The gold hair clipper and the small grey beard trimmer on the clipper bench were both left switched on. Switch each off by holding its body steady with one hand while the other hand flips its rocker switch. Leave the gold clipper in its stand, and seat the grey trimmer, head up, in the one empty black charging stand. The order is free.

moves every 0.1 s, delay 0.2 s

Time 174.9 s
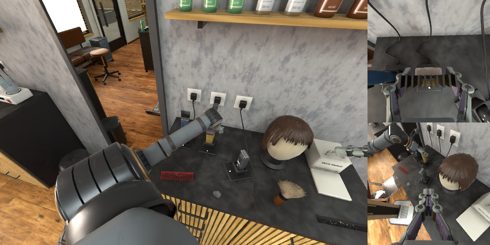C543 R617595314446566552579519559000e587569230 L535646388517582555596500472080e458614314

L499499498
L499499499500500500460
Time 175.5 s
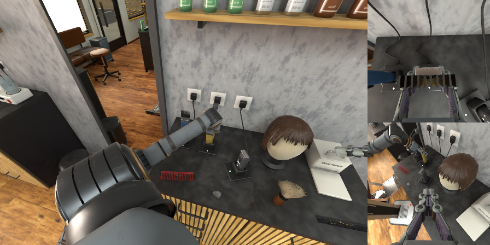C543 R617595314446566552579519559000e587569230 L535646388516582554596500471043e458614313

L499498498501500500490
hold
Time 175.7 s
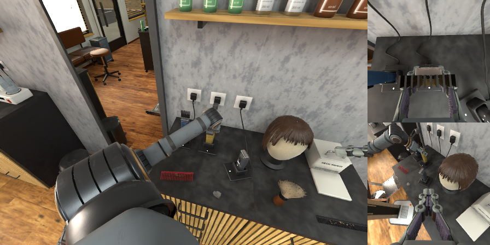C543 R617595314446566552579519559000e587569230 L535646388516582554596500471043e458614313

hold
hold
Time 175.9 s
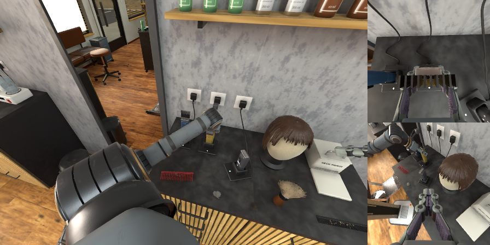C543 R617595314446566552579519559000e587569230 L535646387517582555596500472043e457614313

hold
hold
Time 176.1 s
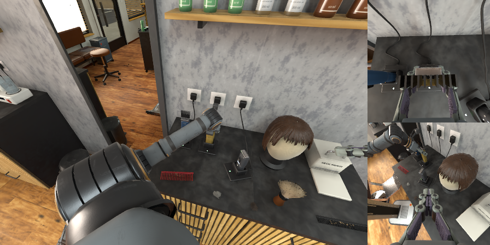C543 R617595314446566552579519559000e587569230 L535646387517582555596500472043e457614313

hold
hold
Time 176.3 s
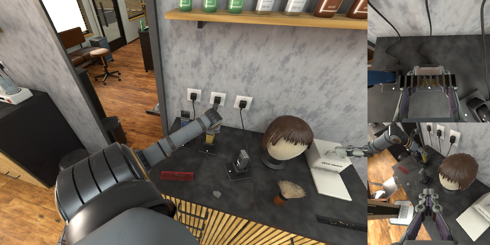C543 R617595314446566552579519559000e587569230 L535646387517582555596500472043e457614313

L499498499500500500500
hold
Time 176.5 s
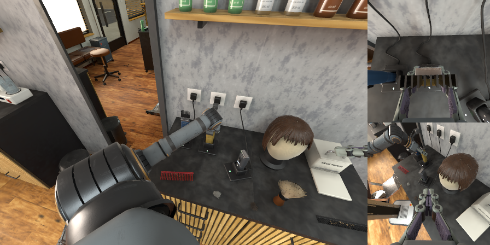C543 R617595314446566552579519559000e587569230 L535646387517582555596500472043e457614313

hold
hold
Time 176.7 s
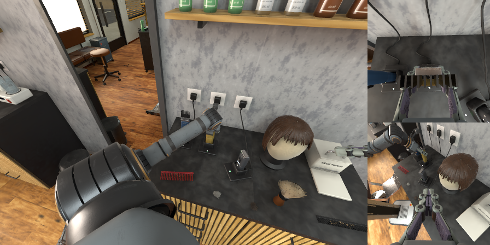C543 R617595314446566552579519559000e587569230 L535646388517582555596500472043e457614313

L500488498
L500478498
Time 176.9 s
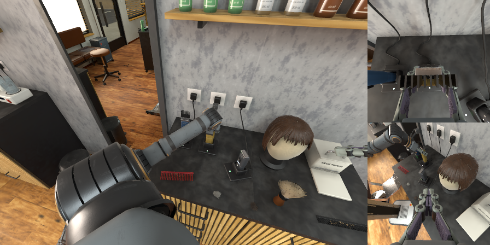C543 R617595314446566552579519559000e587569230 L535646388517582555596500472043e457614313

L500463497
L501454492500502500500
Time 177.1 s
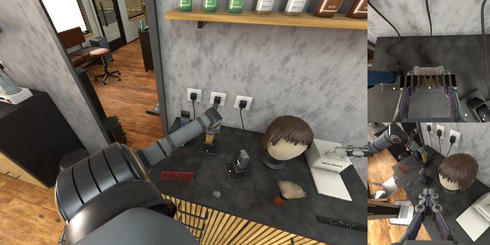C543 R617595314445566552579519559000e587569230 L535644387517582555596500472043e457614314

L507454477498508501500
L515460460496515501500
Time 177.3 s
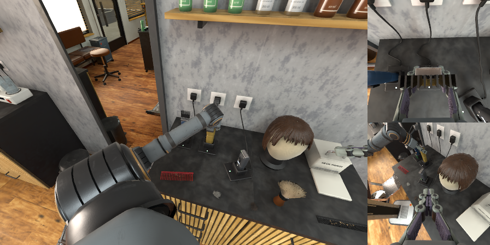C543 R617595314445566552579519559000e587569230 L535638387517582554596500471043e457612316

L521468444495521501500
L524474436494525501500
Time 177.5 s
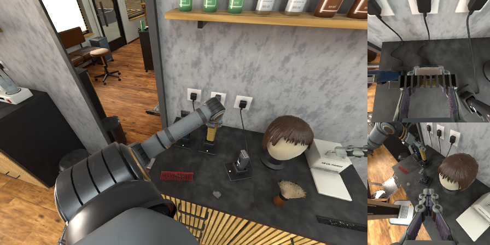C543 R617595314445566551579519559000e587569230 L537631382520583552594500465043e457610318

L525477432494526501500
L526479431493527500500
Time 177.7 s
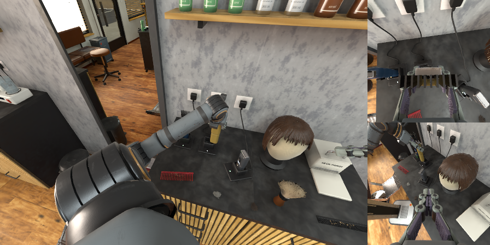C543 R617595314445566551579519559000e587569230 L541626373525585547589499454043e457610318

L527479431494527499500
L529479432494528497500
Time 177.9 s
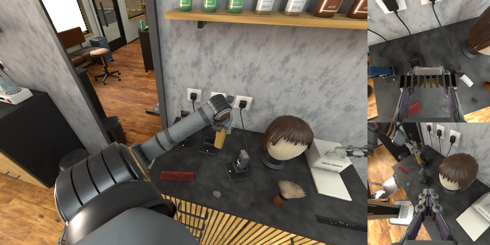C543 R617595314445566552579519559000e587569230 L545623362531586540581498441043e459612316

L534478434496529495500
R498499497 L538477437497530494500
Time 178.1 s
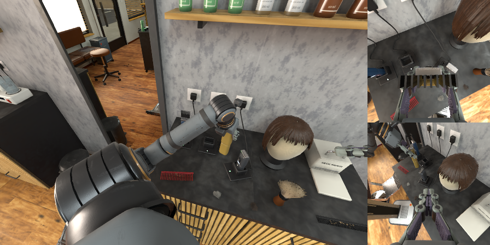C543 R617595314445566552579519559000e587569230 L550619349539587530569494427043e463615313

R495501498 L545475442500531492500
R492503500 L551473448502531490500
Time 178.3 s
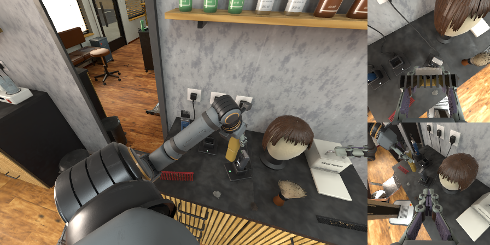C543 R617595314446566552579519559000e587569230 L555617342544587524559492420043e470619308

R487506503 L556471457505531489500
R483508505 L559470465508530489500
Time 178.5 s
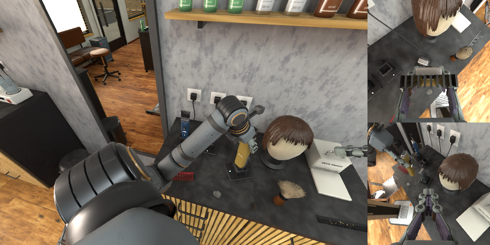C543 R615596315446566552579519559000e587570231 L565612332553583514540490409043e480622301

R479511506 L560468472511529489500
R478511507 L557469477512527490500
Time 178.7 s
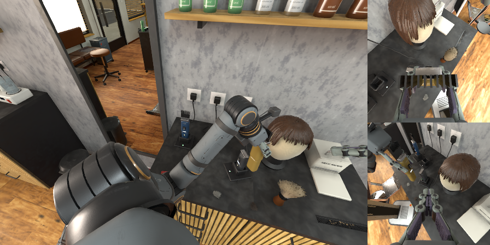C543 R614597316446566552579519559000e585573231 L572609328559580509527491404043e491623295

R480509506 L548473482512523491500
R485507504 L536479487509517493500
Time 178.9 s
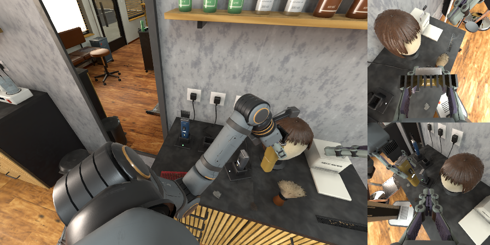C543 R610599317446566552579519559000e583577232 L581604324564577505512496401043e501621289

R490504502 L521486492506510495500
L509492496503505497500
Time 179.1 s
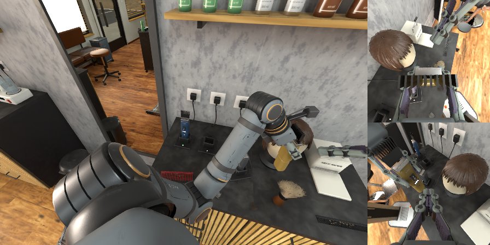C543 R608600318446566552579519559000e581579233 L588600321568574502500502400043e507619287

hold
hold
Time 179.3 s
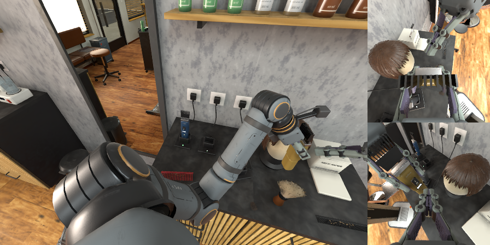C543 R607601319446566552579519559000e580580233 L591599321569572501496505400043e508618286

hold
hold
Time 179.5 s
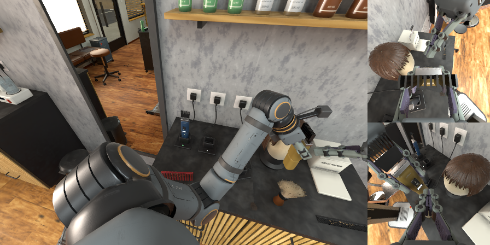C543 R607601319446566552579519559000e581580233 L591599321569572500496505400043e509618286

hold
hold
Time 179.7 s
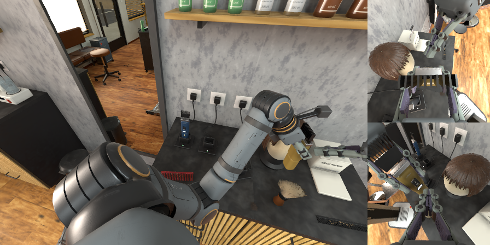C543 R607601319445566552579519559000e581580233 L591599321569572500496505400043e508618286

L499499499
R499499498 L499500499
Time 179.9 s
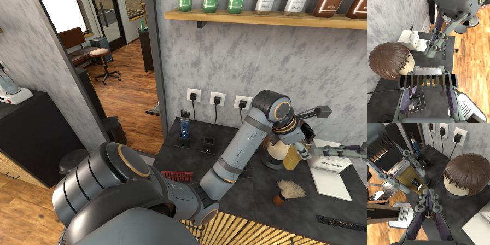C543 R607601319445566552579519559000e581580233 L591599321569572500496505400043e508618286

hold
hold
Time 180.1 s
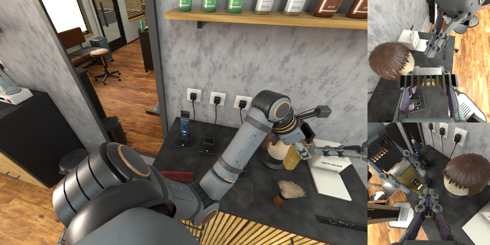C543 R607601319445566552579519559000e581580233 L591599321569572500496505400043e508618286

hold
hold
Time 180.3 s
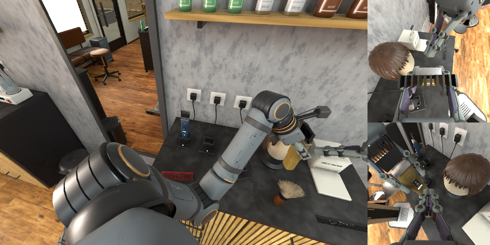C543 R607601319445566552579519559000e581580233 L591599321569572500496505400043e508618286

R491500498
R485501498
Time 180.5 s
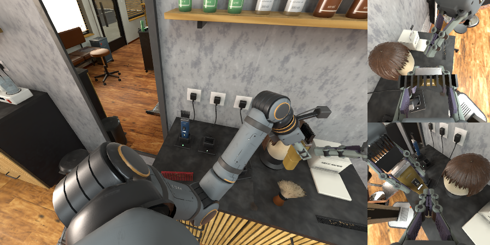C543 R607601319445566552579519559000e581580233 L591599321569572500496505400043e508618286

R481502499
R481501499
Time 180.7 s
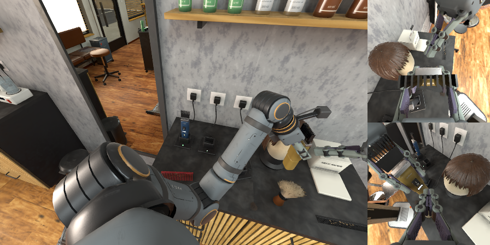C543 R605602319446566552579519559000e579582233 L591599321569572500496505400043e508618286

R483501499
R486501499
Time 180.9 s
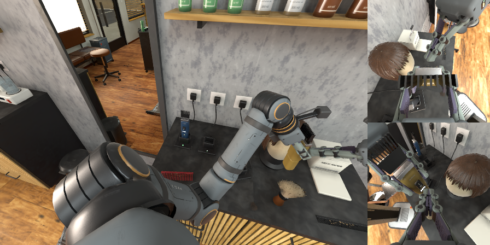C543 R602602319446566552579519559000e577585233 L591599321569572500496505400043e508618286

R487501498
R487500499500499500500
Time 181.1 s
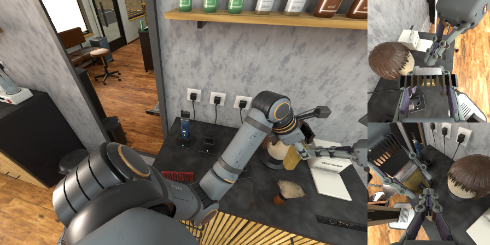C543 R600602319446566552579518558000e576587233 L591599321569572500496505400043e508618286

hold
R490499499
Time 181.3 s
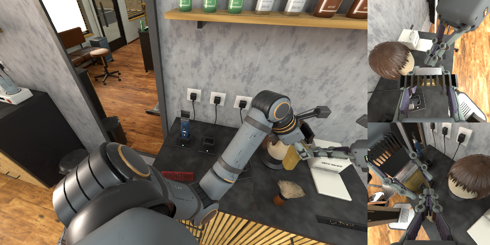C543 R600602319447566552579518558000e575588233 L590599321569573500496505400043e508618286

hold
hold
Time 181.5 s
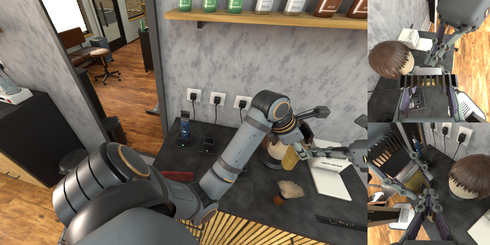C543 R599602319447567552579518558000e574589233 L590599321568573500496505400043e508618286

hold
R501498499
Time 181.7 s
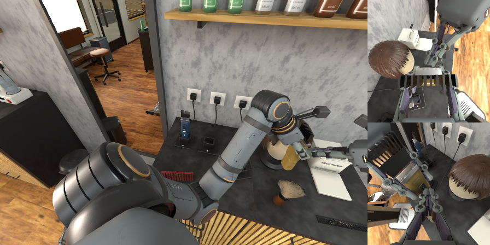C543 R599602319447567552579518558000e574589233 L590599321568573500495505400043e508618286

R510496498 L502498499500499499500
R524490494 L495502501498496500500
